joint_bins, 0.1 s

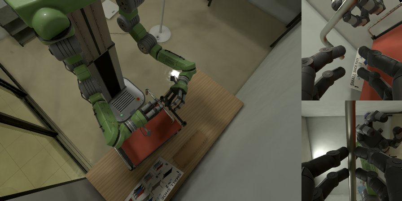R joints 17 -13 76 43 134 -122 148, 530 -72 536, 15 99 0, 0 0 -100, 6, tips 18 -11 146, 18 11 146, -18 12 146, -18 -11 146. L joints 3 -11 57 57 114 -92 -5, 573 -15 474, 29 -96 0, -67 -20 -71, 17, tips 19 17 146, 18 -17 147, -18 -17 147, -18 17 147. Torso joints 831. Base. Camera 663 -307 1303, -21 28 -94, 73 68 3

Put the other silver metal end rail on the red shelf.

129 128 128 128 129 127 128 0 128 128 128 128 128 128 128 128 128 128 128 128 127 128 128 128 128 129 128 36 128 128 128 128 128 128 128 128 128 128 128 128 128 126 136 128
